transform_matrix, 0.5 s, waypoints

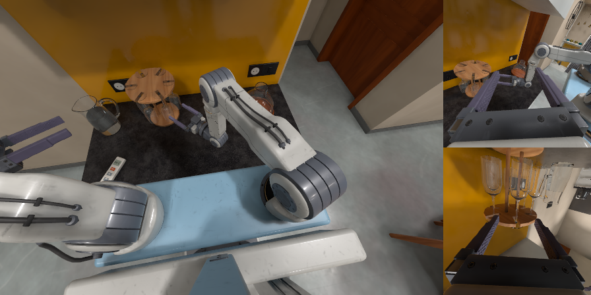R 759 115 984, 71 71 4, -71 71 -1, 80. L 492 324 1293, 60 -79 -16, -72 -61 32, 80. Camera 222 -10 1611, 45 -7 -89, -16 -99 0
right matrix: 0.032 -0.708 0.705 0.759 0.019 0.706 0.708 0.115 -0.999 -0.009 0.036 0.984; gripper: 0.080
left matrix: 0.348 -0.724 0.596 0.492 0.075 -0.612 -0.788 0.324 0.935 0.319 -0.158 1.293; gripper: 0.080

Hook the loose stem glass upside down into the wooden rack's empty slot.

right matrix: 0.033 -0.709 0.704 0.734 0.021 0.705 0.709 0.090 -0.999 -0.009 0.038 0.984
left matrix: 0.348 -0.724 0.596 0.492 0.075 -0.612 -0.787 0.324 0.935 0.319 -0.159 1.294
